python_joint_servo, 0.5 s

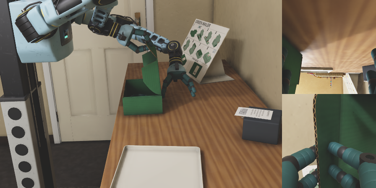R joints 117 15 -114 133 -138 92 124, 451 -15 260, 89 2 -45, -45 -1 -89, 0, tips 19 -7 131, 19 6 130, -19 6 129, -19 -7 131. L joints 69 21 -89 57 -55 51 14, 568 -11 50, 1 -74 -67, 100 1 0, 112, tips 18 66 131, 19 -65 131, -19 -65 131, -19 66 131. Torso joints 720. Base. Camera 460 -1335 534, -4 94 -34, 100 2 -5
right.servo_j([2.048, 0.258, -1.983, 2.323, -2.403, 1.611, 2.169])
right.gripper.move(0.000)
right.move_thumb(0.019, -0.007, 0.131)
right.move_index(0.019, 0.006, 0.130)
right.move_middle(-0.019, 0.006, 0.129)
right.move_ring(-0.019, -0.007, 0.131)
left.servo_j([1.196, 0.368, -1.553, 0.998, -0.958, 0.885, 0.248])
left.gripper.move(0.112)
left.move_thumb(0.018, 0.066, 0.131)
left.move_index(0.019, -0.065, 0.131)
left.move_middle(-0.019, -0.065, 0.131)
left.move_ring(-0.019, 0.066, 0.131)
torso.move(0.720)
base.move(0.000, 0.000, 0.000)

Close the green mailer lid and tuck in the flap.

right.servo_j([2.014, 0.200, -2.043, 2.336, -2.491, 1.678, 2.246])
right.move_thumb(0.019, 0.009, 0.123)
right.move_index(0.019, -0.015, 0.119)
right.move_middle(-0.019, -0.013, 0.119)
right.move_ring(-0.019, 0.018, 0.116)
left.servo_j([1.195, 0.366, -1.553, 0.993, -0.957, 0.887, 0.247])
left.move_thumb(0.019, 0.066, 0.131)
left.move_index(0.019, -0.070, 0.129)
left.move_middle(-0.019, -0.066, 0.131)
